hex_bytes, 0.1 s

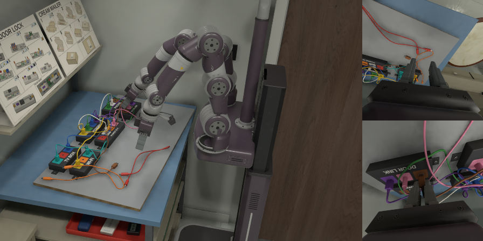R -234 991 1811, -51 84 16, -29 1 -96, 15. L -106 872 1286, -24 97 2, -10 0 -100, 36. Base. Camera 1074, 3 51 86, 100 -6 0

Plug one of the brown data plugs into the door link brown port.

80980280B800800800F258008008008008008009EB800800800
